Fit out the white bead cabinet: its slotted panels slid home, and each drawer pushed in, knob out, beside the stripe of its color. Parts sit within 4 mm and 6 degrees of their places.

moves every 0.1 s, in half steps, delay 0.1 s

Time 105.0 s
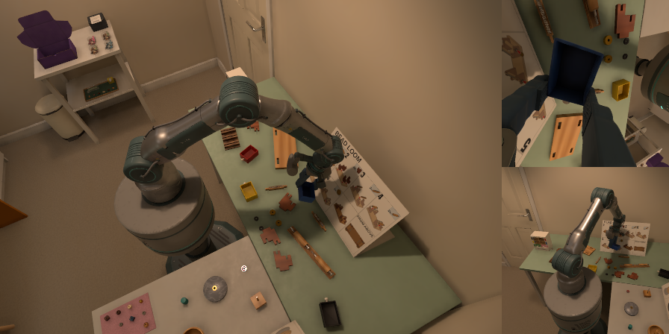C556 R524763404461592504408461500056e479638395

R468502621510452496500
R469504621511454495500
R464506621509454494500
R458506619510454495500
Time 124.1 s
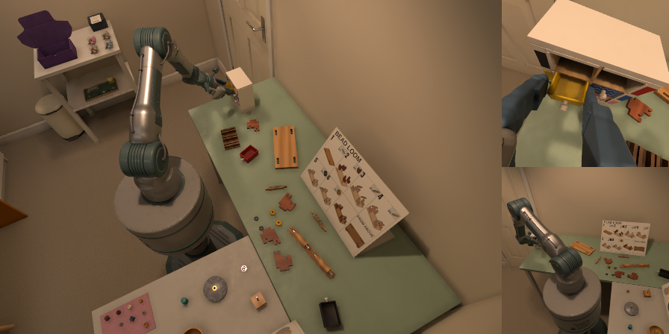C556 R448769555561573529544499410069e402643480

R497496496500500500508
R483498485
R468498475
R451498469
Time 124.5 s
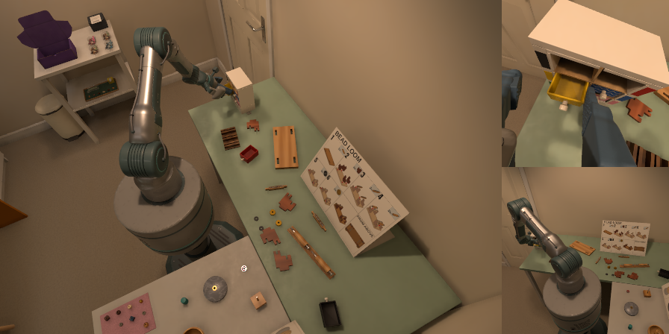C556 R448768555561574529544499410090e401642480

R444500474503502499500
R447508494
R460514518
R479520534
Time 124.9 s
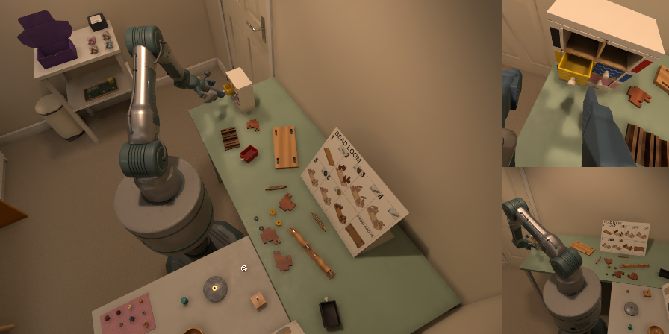C556 R436769550562573529543500410090e395641480

R493518539
R510510529
R525500521
R535498515
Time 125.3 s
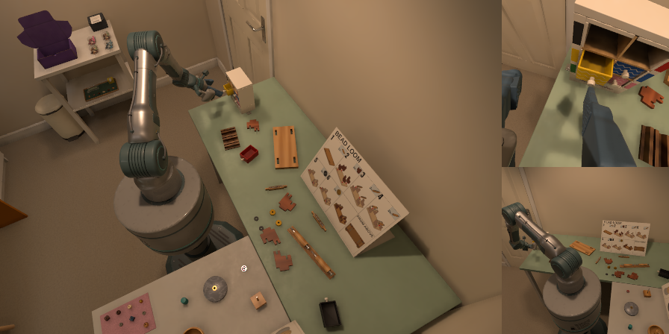C556 R434773558562573529543499410090e393647483

R537496516
R532498511501500498500
R524496510
hold
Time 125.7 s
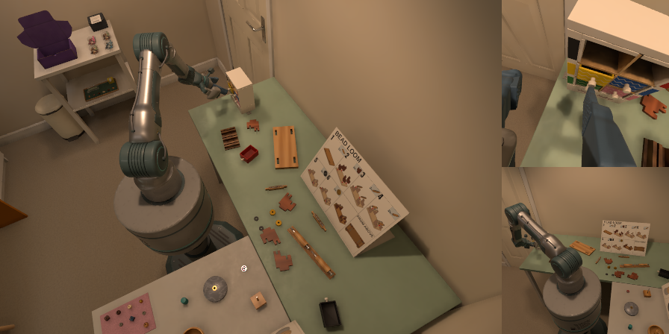C556 R441773561562573529543499410090e398650484

R504496500
hold
hold
R489490477502508505483
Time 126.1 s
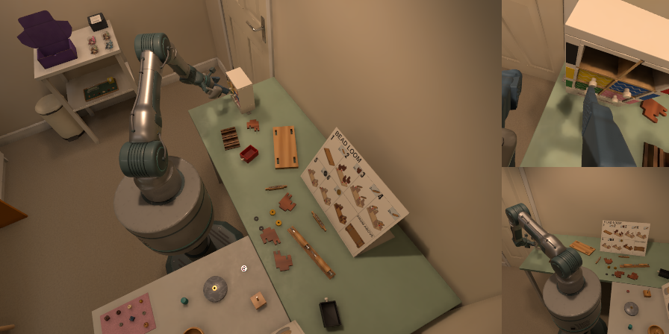C556 R442773562563573529543499410090e398650484

R480484450505516509500
R488480420506532516500
R506482399507546524500
R516482390508556528500
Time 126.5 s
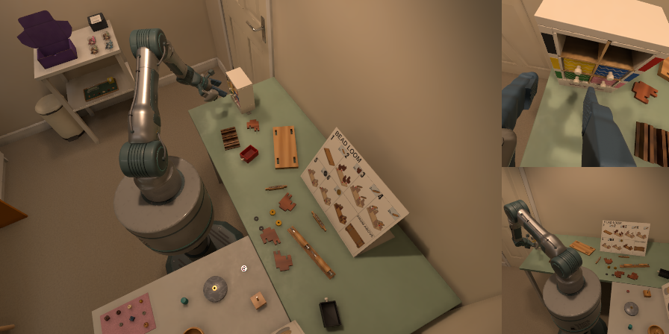C556 R440771553561575524533504406073e397644482

R514480387509558526500
R506480388508558525500
R504482392509558524500
R503486394507560523500
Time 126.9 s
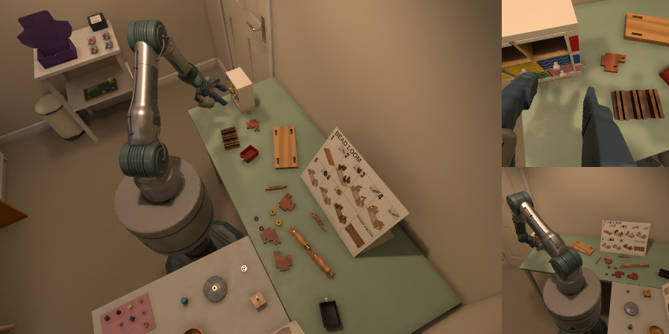C556 R442767529552586506488514402073e402633474

R505492400508560523500
R508496405508562521500
R512502412506562517500
R515508419505562516500
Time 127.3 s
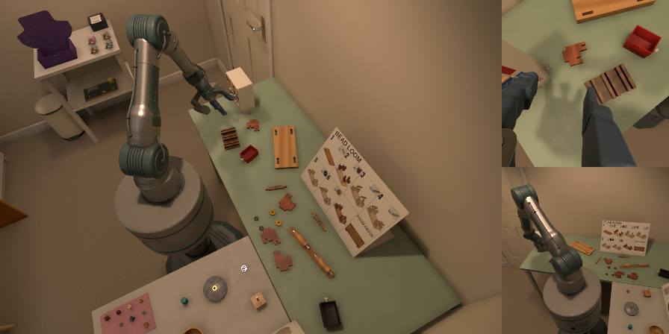C556 R443766513540591494452515413073e407625467

R520514425507562515500
R524518430507562513500
R525522432505562512500
R525522437505562511500
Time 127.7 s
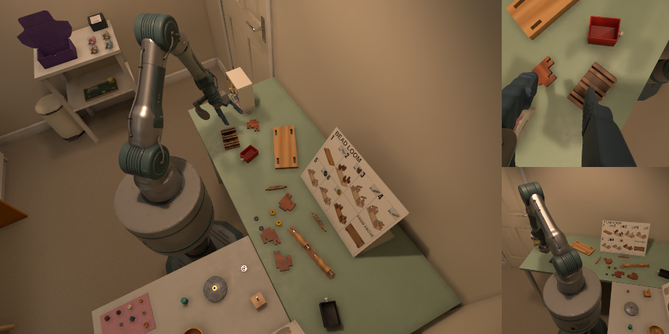C556 R447769496524596483416512447073e416623463

R524522440504562509500
R523520442503562508500
R521518446504560507500
R520518449505560507500
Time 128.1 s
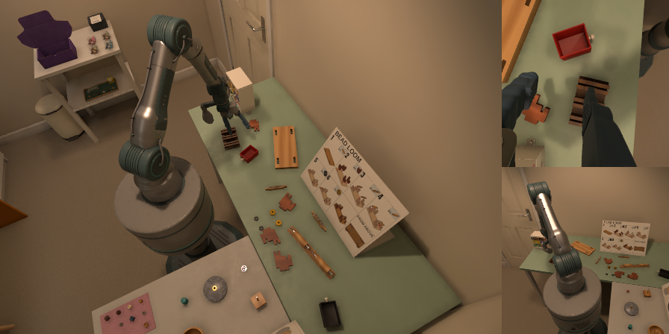C556 R452774486512597479402508483073e426625461

R519518451504562506500
R518516451502562506500
R517516453503562506500
R517514454504562505500
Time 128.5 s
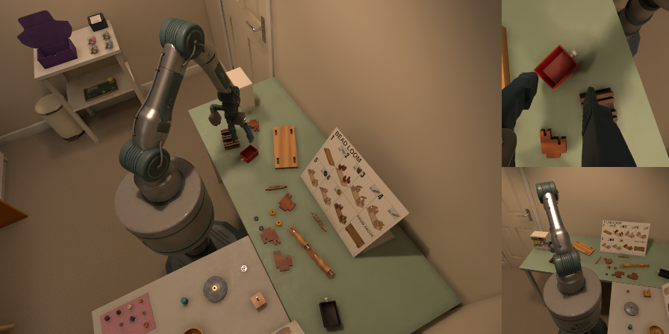C556 R456778476498598479403503526073e436627457

R516514457502560506500
R515510463502554504500
R512508471499544503500
R506504482500526500500
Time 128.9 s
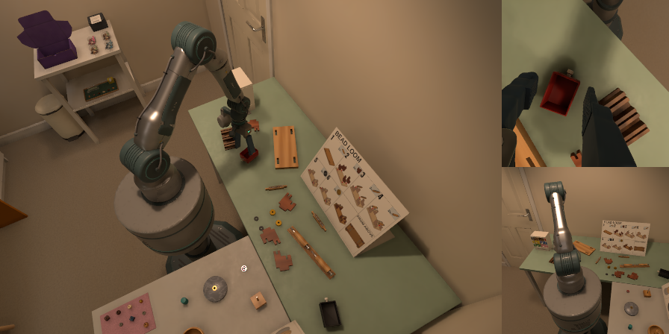C556 R459781467486598485425499566073e445628452

hold
hold
hold
R499498499
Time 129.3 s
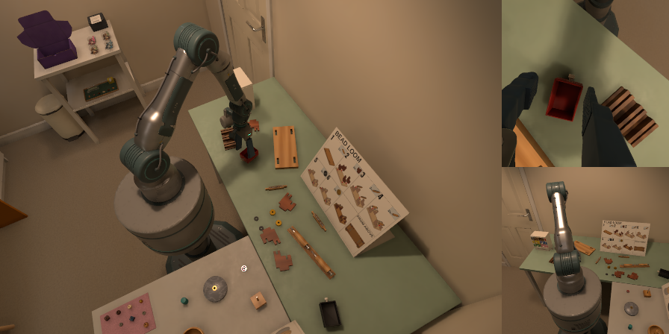C556 R460782466485598486430500572073e447628450

hold
R497498500
hold
R497498500
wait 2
R497516494499500501500
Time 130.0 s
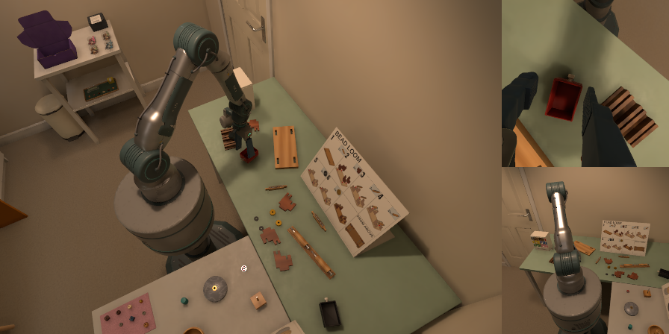C556 R460782466485598486430500572073e447628450

R497534492
R497542492
R499536493
R501528493
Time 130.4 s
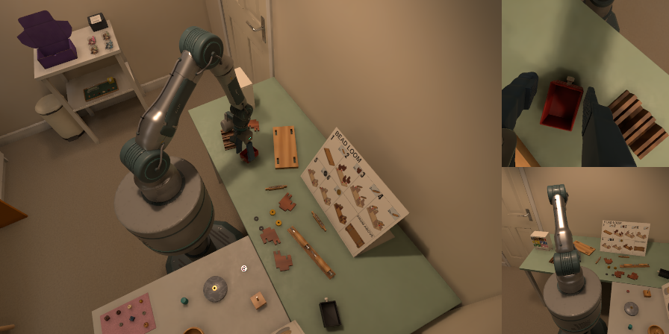C556 R459787465484598485430500572073e449633453

R501520493
R501510496
hold
hold
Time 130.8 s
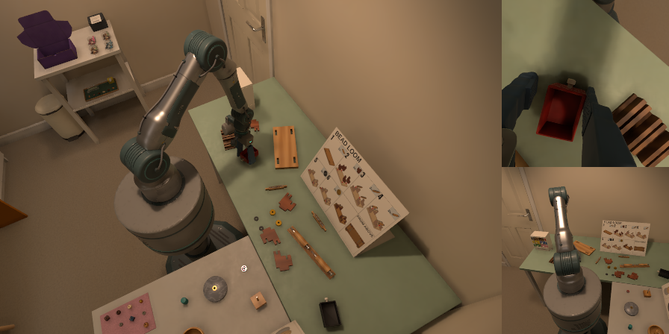C556 R460792464484598485430500572073e452637454

R500496500500498500460
R499496499500498500460
R499498499500500500460
R499498499500500500460
R499498499500500500490
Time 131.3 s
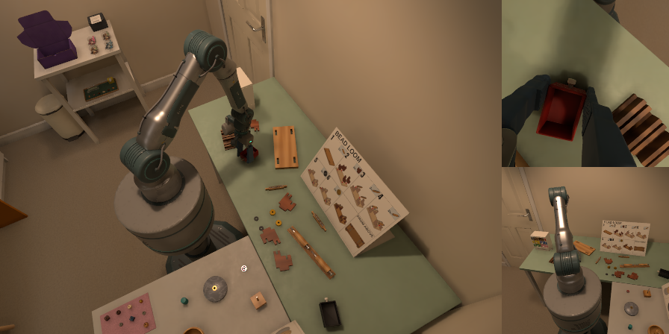C556 R460792464484598485430500571057e452637454

R499498499500500500490
R499494499500500500490
R500470500
R500440500
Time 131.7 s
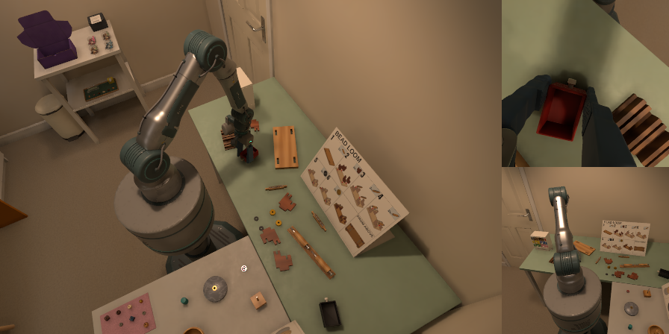C556 R460792464484598485430500571056e452637454

R499414499
R497410497
R497438497
hold
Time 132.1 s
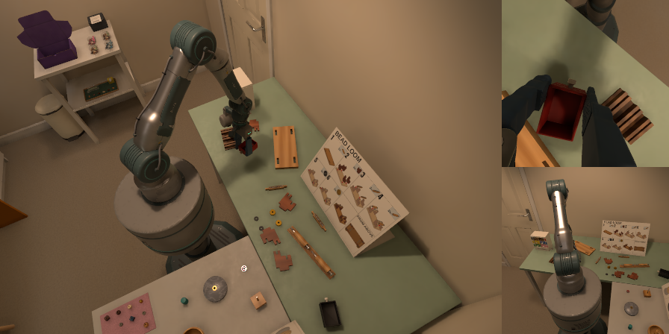C556 R460776464485598485430500571056e446625448

R499498499
hold
hold
R496494533499506499500
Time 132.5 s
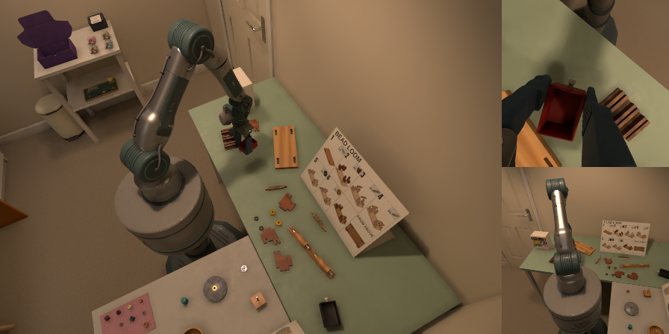C556 R460775464484598485430500571056e444623446

R493490572499512499500
R484484602496514499500
R479482608496514499500
R471478610497514500500
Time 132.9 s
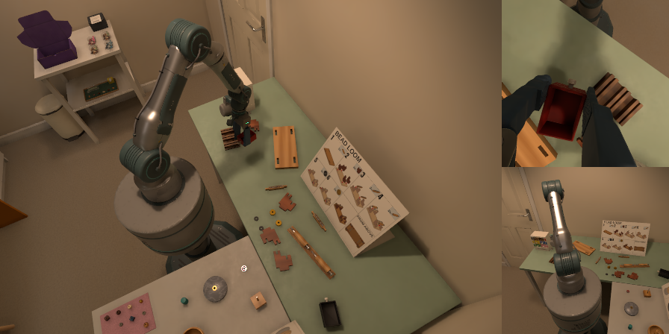C556 R458773479484597483435502576056e441625452

R465478608497516500500
R457476606497516500500
R451474603497514500500
R447474602499512502500
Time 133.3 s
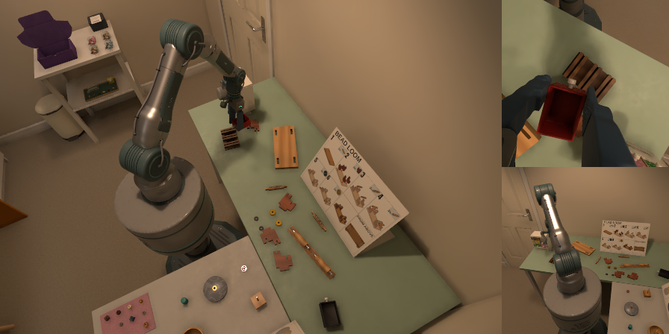C556 R452769498483597482443505582056e434629461

R446474601500512500500
R447476599502512501500
R450474600504512500500
R452476604507510499500
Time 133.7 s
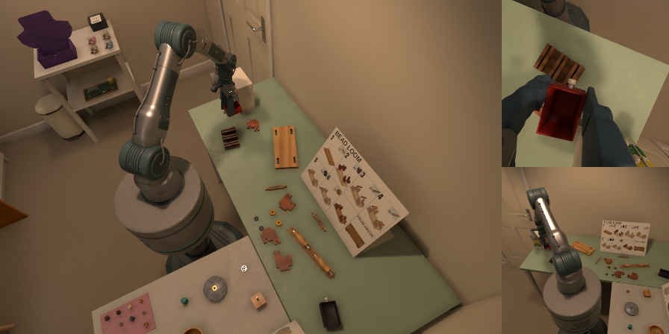C556 R440764521481597482451506587056e426634468

R455478603507510499500
R463482591509508500500
R472486573509508500500
R484490541
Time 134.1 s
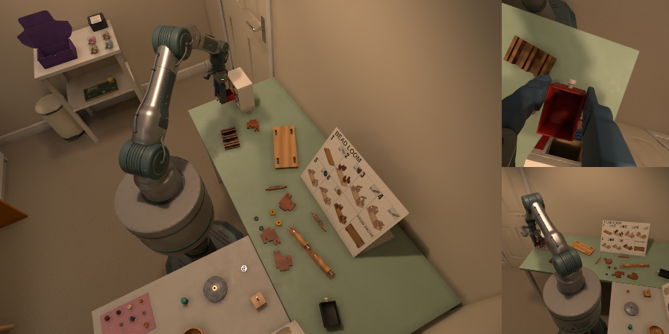C556 R432761542481597487456503590056e421640475

R493494514
hold
hold
hold
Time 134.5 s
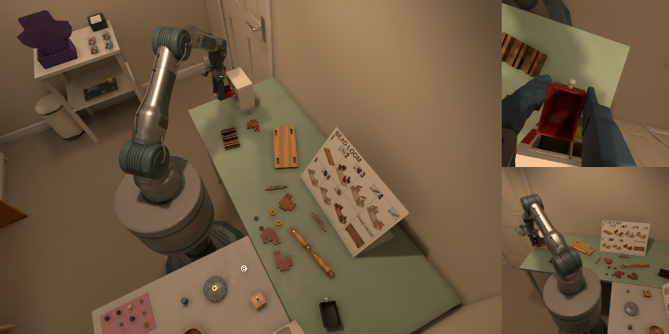C556 R430760545481598490458501591056e419642476

hold
hold
R503496495
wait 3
R512494503
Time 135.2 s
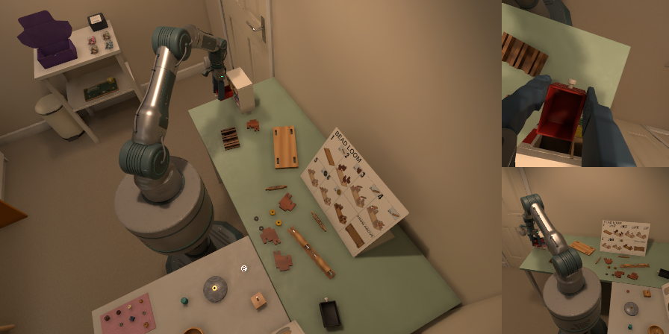C556 R431760545481598490458501591056e419642476

R522494510502498501500
R518494509
R508496502
R499496497501500498500
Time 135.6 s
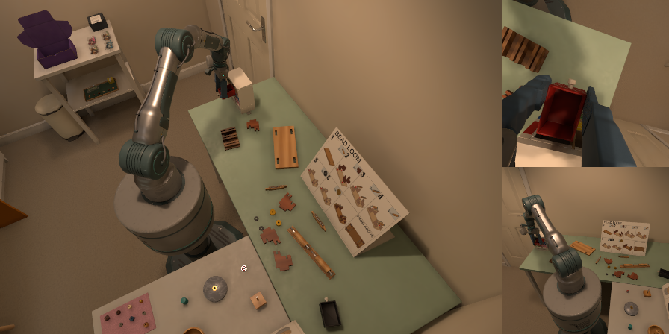C556 R434759547480597490457501590056e421644477

hold
hold
R505496498
R511496501503498499500
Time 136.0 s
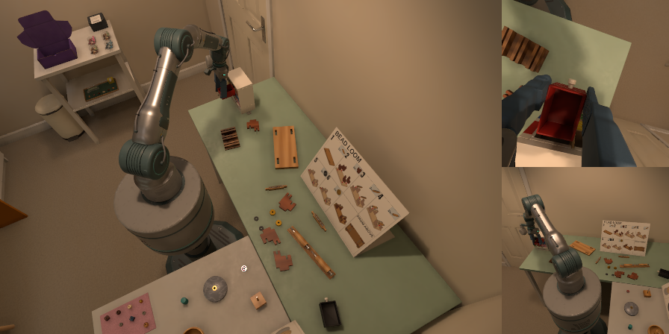C556 R434759547481598490457501590056e421643477

R514496502
R514496503
R511496501
R511496501
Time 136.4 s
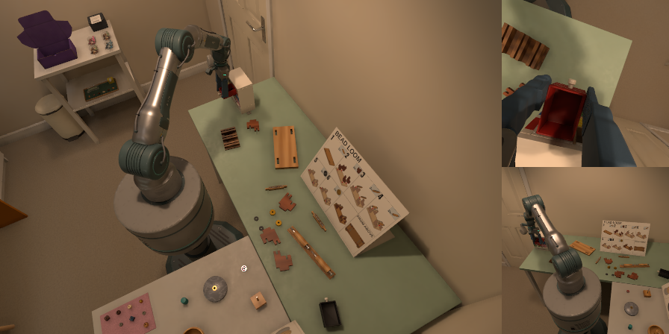C556 R435759548481598491457500590056e422644477

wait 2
R504496497
R498496495
R491496491
R487496489
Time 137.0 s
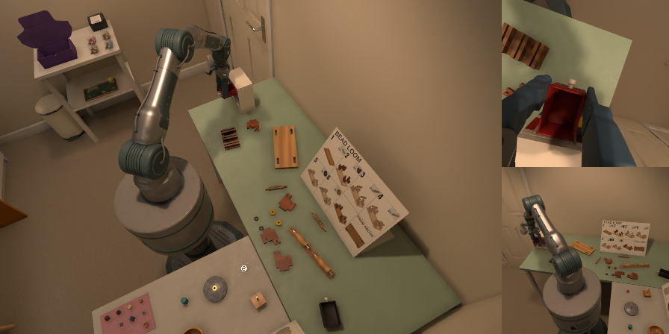C556 R435759547481598491457500590056e422644476

R488496492
hold
hold
hold
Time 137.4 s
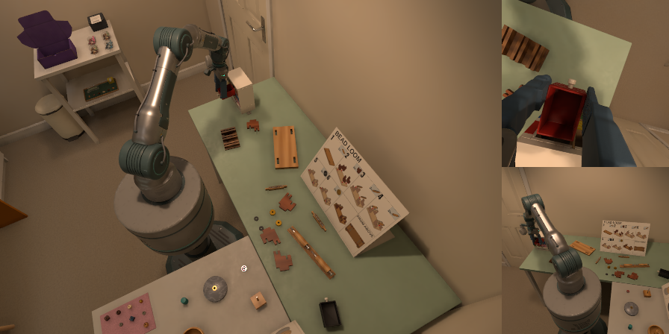C556 R433759546482598491456500590056e421642476

R503500499498502504500
R506502501496502504500
hold
hold
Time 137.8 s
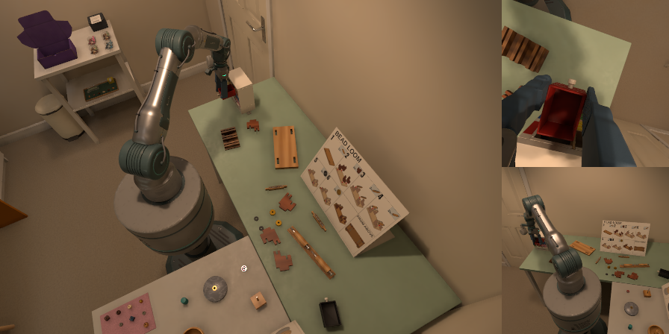C556 R434760547479597489457501590056e421644477

hold
hold
hold
R503498499
